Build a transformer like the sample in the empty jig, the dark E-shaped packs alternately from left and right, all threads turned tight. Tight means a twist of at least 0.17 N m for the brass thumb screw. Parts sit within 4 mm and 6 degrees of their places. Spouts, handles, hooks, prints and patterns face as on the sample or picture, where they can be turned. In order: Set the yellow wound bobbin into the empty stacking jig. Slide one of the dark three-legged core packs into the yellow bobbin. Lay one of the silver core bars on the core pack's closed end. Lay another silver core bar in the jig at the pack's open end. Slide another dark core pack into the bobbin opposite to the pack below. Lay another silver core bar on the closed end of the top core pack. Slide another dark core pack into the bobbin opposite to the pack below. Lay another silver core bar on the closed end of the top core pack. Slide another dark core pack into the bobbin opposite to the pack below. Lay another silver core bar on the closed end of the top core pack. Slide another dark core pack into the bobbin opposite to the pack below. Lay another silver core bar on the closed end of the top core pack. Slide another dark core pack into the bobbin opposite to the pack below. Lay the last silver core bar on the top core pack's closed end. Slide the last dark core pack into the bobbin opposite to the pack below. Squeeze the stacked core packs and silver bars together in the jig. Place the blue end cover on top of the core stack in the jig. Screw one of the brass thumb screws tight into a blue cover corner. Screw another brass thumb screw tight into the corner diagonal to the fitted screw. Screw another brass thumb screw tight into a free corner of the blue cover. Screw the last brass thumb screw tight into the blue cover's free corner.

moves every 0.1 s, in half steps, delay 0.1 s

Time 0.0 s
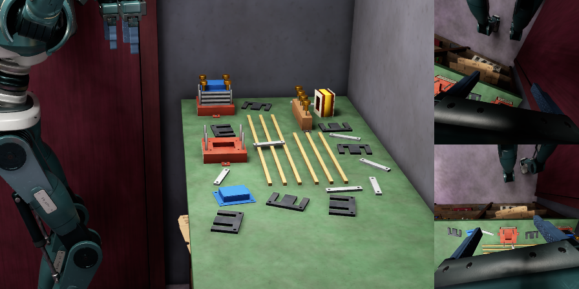C523 R440621706500600499472500596110e421546636 L416635774500600500472500596110e375523801

hold
B501499497
B504496489
B509492478
B513488466
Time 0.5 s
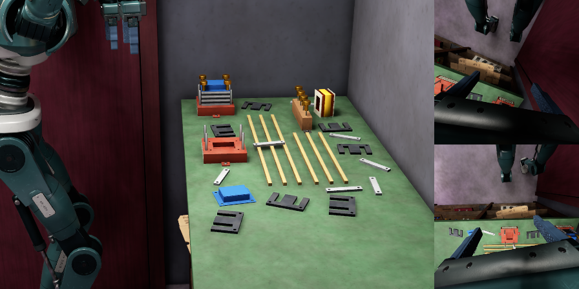C523 R440621704500600499474501597110e421546635 L418635773501600500474500597110e377523800

B517485455
B521482446
B524478438
B526475431
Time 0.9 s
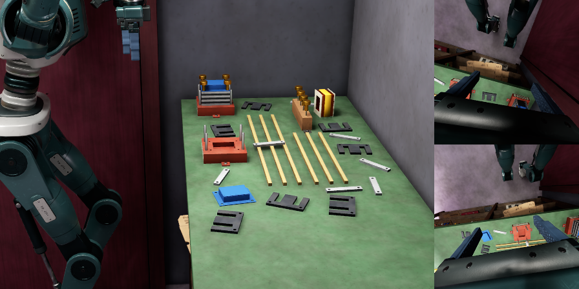C523 R445621688500600499487501599110e416546624 L432635759500600500487500599110e393523793

B528473425
B529472422
B530471419
B530471419
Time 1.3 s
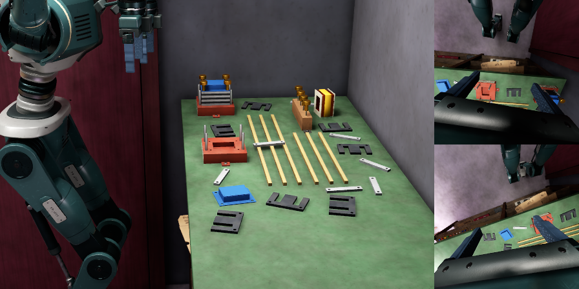C523 R447621658500600500513500599110e402546601 L452635730500600500512500599110e425523770

B529472420
B528472423
B527474427
B525476433
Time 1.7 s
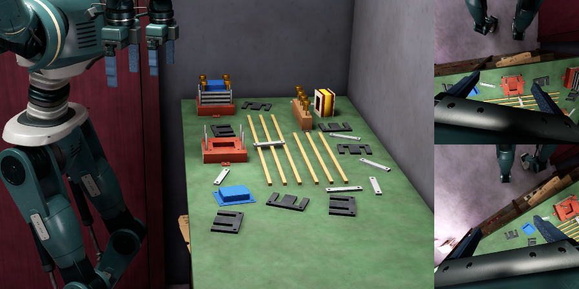C523 R443621634499600500532500595110e389546589 L462635703500600500532500595110e442523751

B522479441
B519483449
B516487459
B512490470
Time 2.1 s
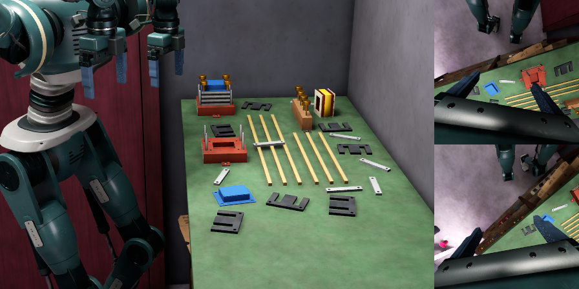C523 R435621613500600500549500587110e372546578 L467635678500600500549500587110e457523726

B507493481
hold
hold
hold
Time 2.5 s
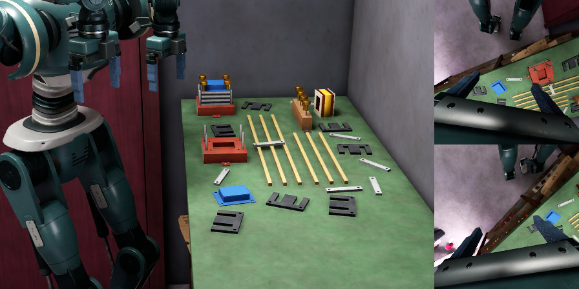C523 R433621609500600500552500586110e368546576 L467635673500600500552500586110e459523721

hold
hold
hold
hold
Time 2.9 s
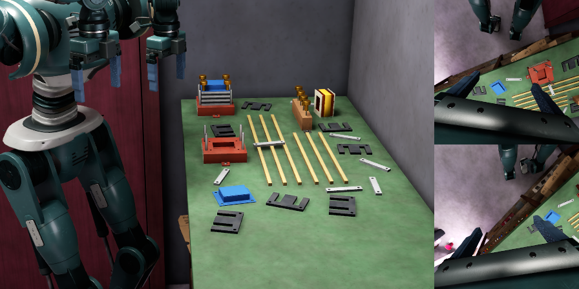C523 R433621610499600500552500586110e369546576 L467635674500600500552500586110e459523721

hold
R500504500 L500504500
R500516500e500516500 L500516500e500516500
R500532500e500534500 L500532500e499534502
R500546500e500546500 L500546500e500546500
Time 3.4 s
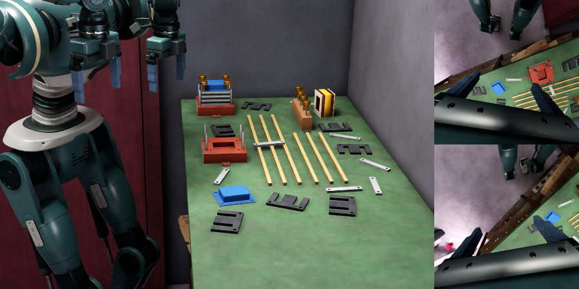C523 R433622610499600500552500586110e369547576 L467636674500600500552500586110e459524721

R500552500e503546500 L500554500e502548494
R500554500e503546500 L500554500e503546492
R500548500e501544498 L500548500e502544497
R500542500e500542500 L500540500e499542502
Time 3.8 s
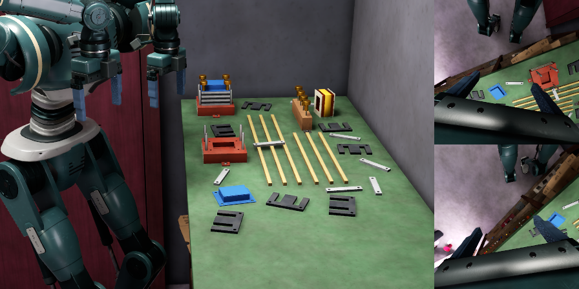C523 R433633610499600500552500586110e369557576 L467647674500600500552500586110e459534720

R500540500e500542500 L500540500e499542502
R500538500e497542500 L500538500e499542504
R500528500e494540501 L500530500e496540512
R500512500
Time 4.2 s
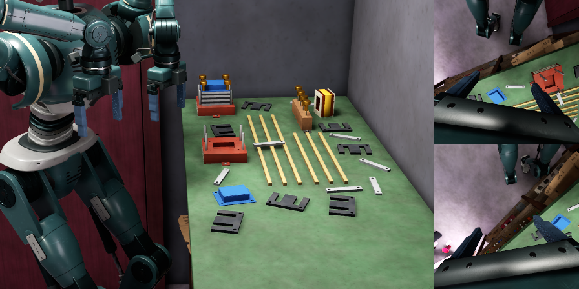C523 R433642610499600500552500586110e369566576 L467656674500600500552500586110e459543720

hold
hold
hold
hold
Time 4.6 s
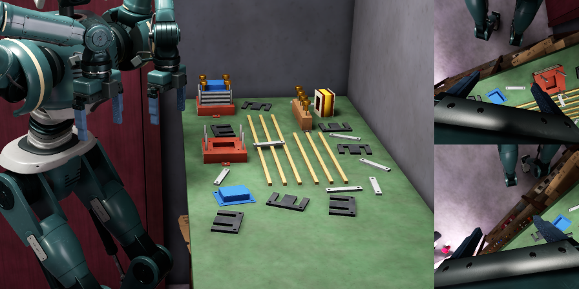C523 R433643610499600500552500586110e369568576 L467658674500600500552500586110e459545722

E502500
E516499
E543498
E578496
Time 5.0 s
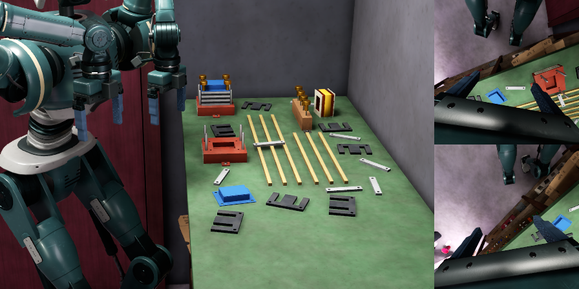C523 R433643610499600500552500586110e369568576 L467658674500600500552500586110e459545721

E610495
E634494
E646494
E643494
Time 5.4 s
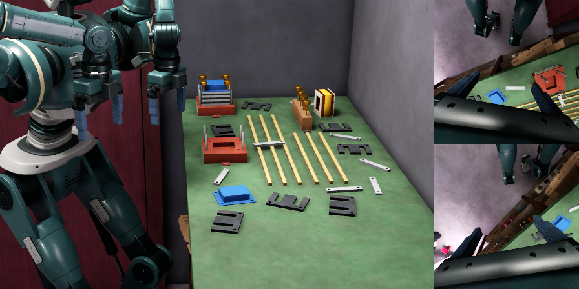C523 R433643610499600500552500586110e369568576 L467658674500600500552500586110e459545721

E628494
E600495
E564497
hold
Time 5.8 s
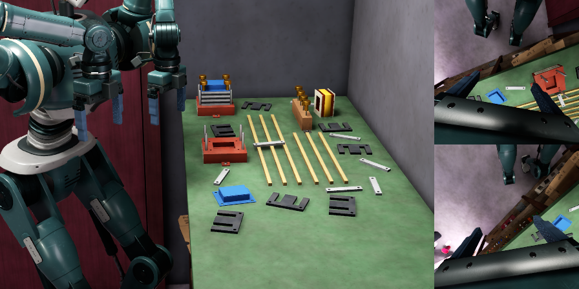C523 R433643610499600500552500586110e369568576 L467658674500600500552500586110e459545721

hold
hold
hold
hold
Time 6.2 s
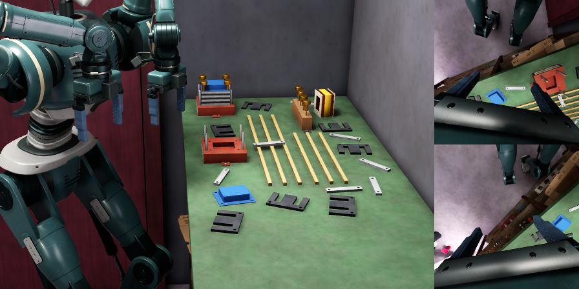C523 R433643610499600500552500586110e369568576 L467658674500600500552500586110e459545721

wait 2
L500500498
L499500496500500502500
L495498491499498504500e521506505
L494496485499496506500e535512508
L495496479497496508500e543516509
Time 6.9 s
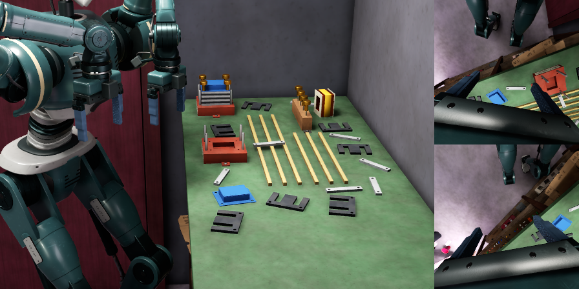C523 R433643610499600500552500586110e369569576 L466657672498600499551501586110e463547722

L496494475496494510500e553520510
L497492469496490512500e563526514
L503490466494486513500e572536515
L512488463494482513500e578544520
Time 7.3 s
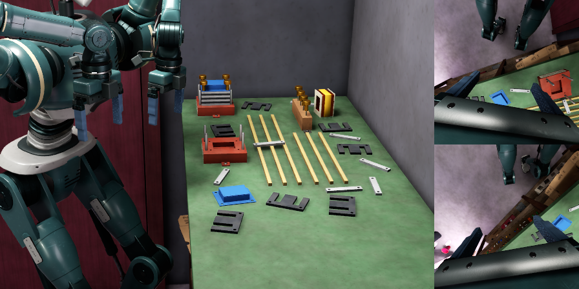C523 R433643610499600500552500586110e369569576 L466656667491600497545507589110e475552725

L520484461492476511500e581554525
L533484461492470511500e582564529
L550484463492464513500e583574535
L568488468492456513500e579584539
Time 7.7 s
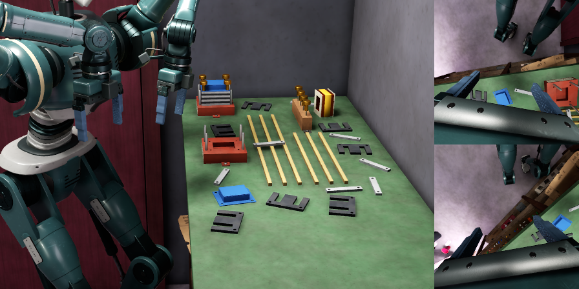C523 R433643610499600500552500586110e369568576 L471653659484598489527515595110e493565731

L587496475494446511500e572592546
L607504489496436510500e563598552
L626514508500428510500e553604559
R500500500 L649526532502416511500e542610569
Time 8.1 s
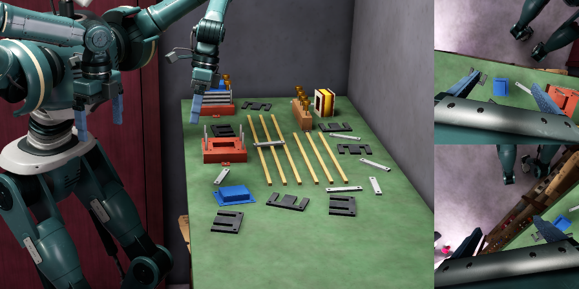C523 R433643610499600500552500586110e369569576 L491652655483596478485519597110e506586741

L673542560506400511500e524604577
L700554594508380511500e507596584
L716558629508364513500e495588582
L716554656504360511500e484570578
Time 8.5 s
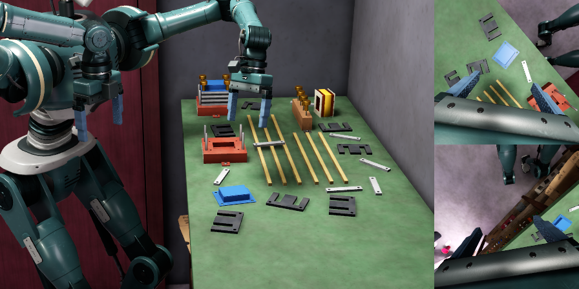C523 R433643610499600500552500586110e369569576 L524660667492596473427512567110e509602754

L698542671499364506500
L676530680496372501500
L653522686492382499500
L628516690490390496500
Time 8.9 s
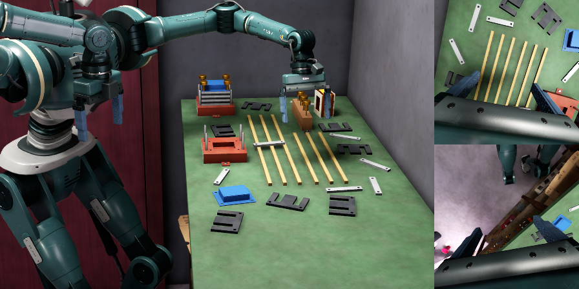C523 R433643610499600500552500586110e369569576 L565670703512596475403505475110e505613768

L603512694491398494500
L581508695493404493500
L559506692493412491500
L540504680494420489500
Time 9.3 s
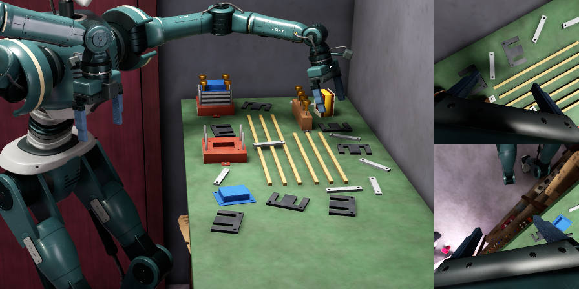C523 R433643610499600500552500586110e369569576 L587673744529595486447503415110e501617777

L522502666496430489500
L511500646497440491500
L503498624497450491500
L496500603499460494500
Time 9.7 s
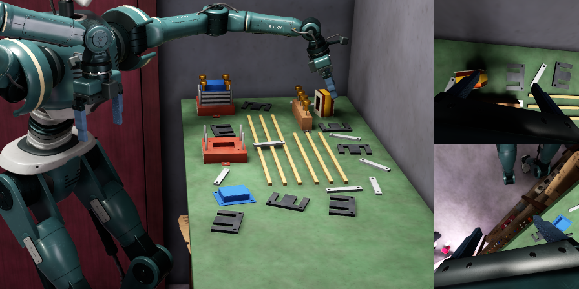C523 R433643610499600500552500586110e369569576 L592674780539592500498501400110e496618782

L494498578499470494500
L496498548501480496500
L498498524500488498500
L501500508
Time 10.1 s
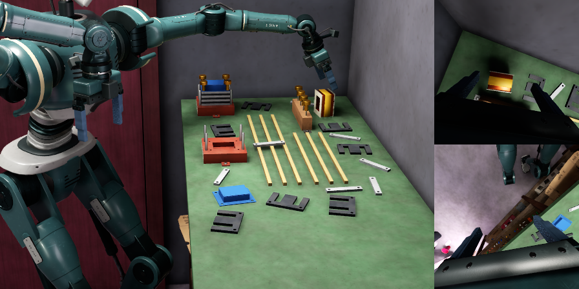C523 R433643610499600500552500586110e369569576 L591674798541591509522500402110e494619785

hold
hold
L498506498500500500471
L498512500
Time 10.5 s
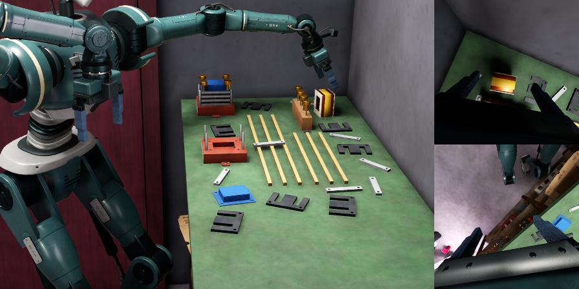C523 R433643610499600500552500586110e369569576 L591674799541591510524500403110e494619785

L496518501
L495522503
L496520501
L496518501
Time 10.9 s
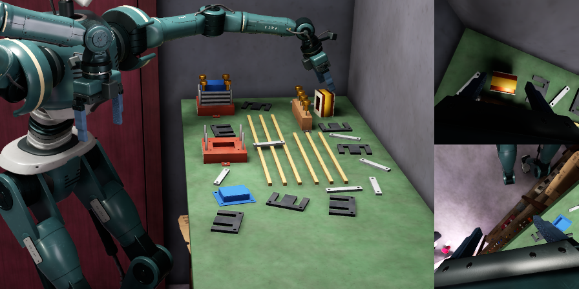C523 R433643610499600500552500586110e369569576 L590678799541591510524500403081e494620785

L498518500
L500522500
L500524500
L500526500
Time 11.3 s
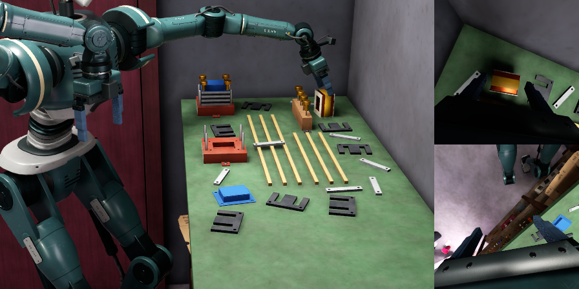C523 R433643610499600500552500586110e369569576 L590682799541591510524500403081e494621785

L500524500
L500522500
L500514500
L500506500500500500472
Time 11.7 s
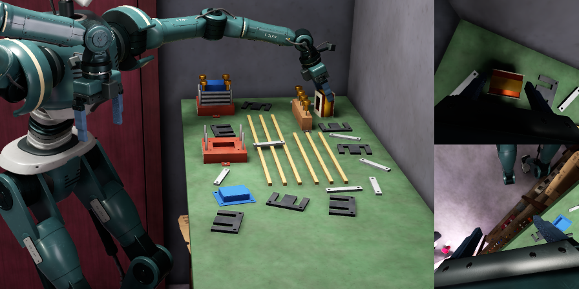C523 R433643610499600500552500586110e369569576 L590687799541591510524500403081e494622784

hold
hold
hold
hold
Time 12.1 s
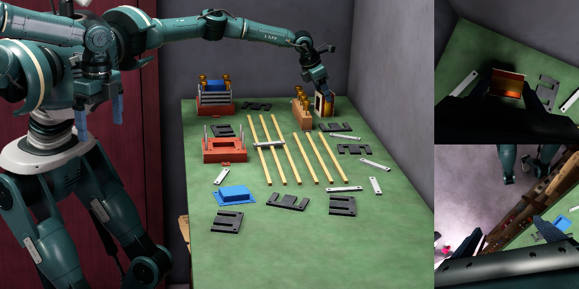C523 R433643610499600500552500586110e369569576 L590688799541591510524500403062e495623784

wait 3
L500496500
L500482500
L500464500
L500438498
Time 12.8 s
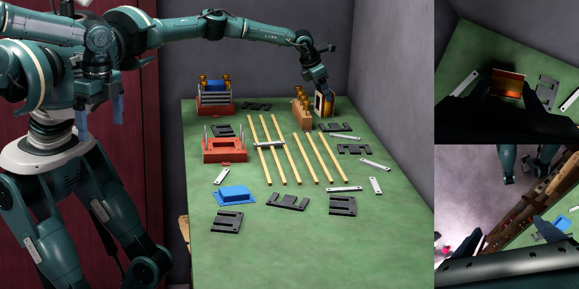C523 R433643610499600500552501586110e369569576 L590686799541591510524500403062e494622784

L496416497
L486404486500508498500
L472402471500516498500
L457406453500526498500
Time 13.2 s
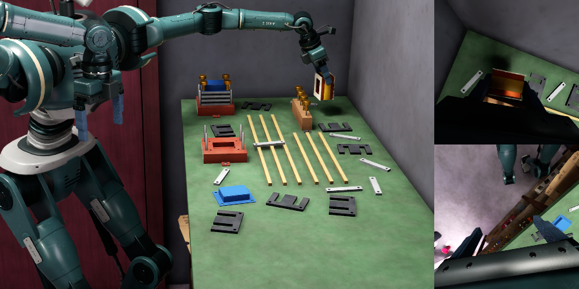C523 R433643610499600500552501586110e369568576 L588670798541591509520500402062e491619788

L443414438500534500500
L433434427500540500500
L426450419500544500500
L422472419498546500500
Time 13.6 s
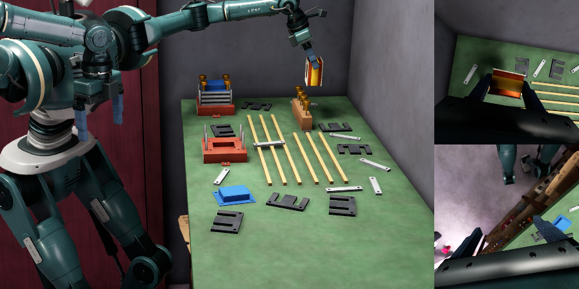C523 R433643610499600500552501586110e369568576 L576654785542591499496501400062e481618796

Re498500500 L420488417498548500500e453520527
L420498417500548500500e458522522
L420498417500548500500e465518517
L420498417500546502500e470514513
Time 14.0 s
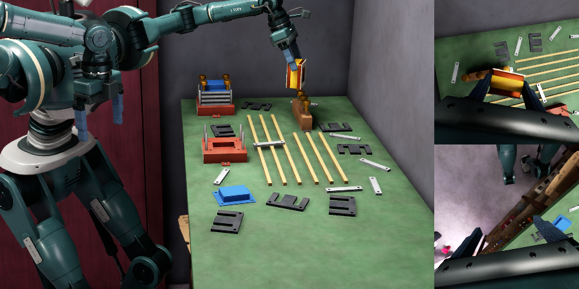C523 R433643610499600500552501586110e369569576 L560652768540591485463501407062e471622802

L420496418498546502500
L418498418498548500500
L418498418500548500500
L420498418500546500500
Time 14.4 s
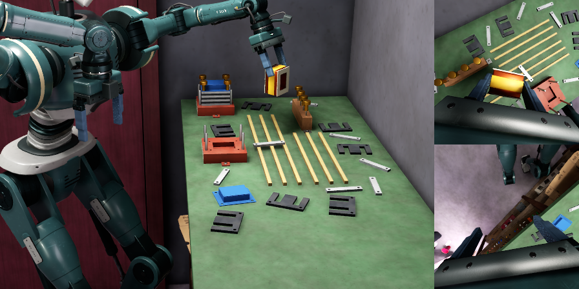C523 R433643610499600500552501586110e369569576 L543652751532591473434501425062e465624805

L420496418500546502500e496506501
L417498420498546502500e498508502
L417498420498546502500e507502497
L415500422500546502500
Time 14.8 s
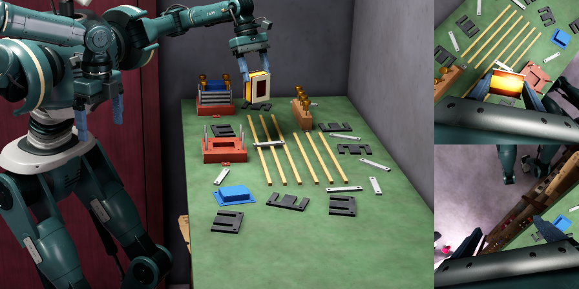C523 R433644610499600500552501586110e369568576 L526653735522591464414500450062e464625805

L417498422500546500500
L420514427500544500500
L429530434498540502500
L443552449498532502500
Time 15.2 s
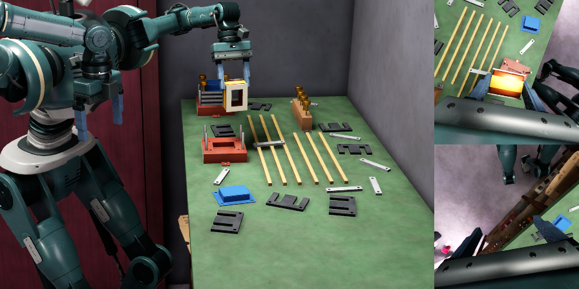C523 R433643610499600500552501586110e369568576 L510655719510591460402501479062e467624804

L459568463500522502500
L477576480500512502500
L491574493e500502498
L498562500e498506500
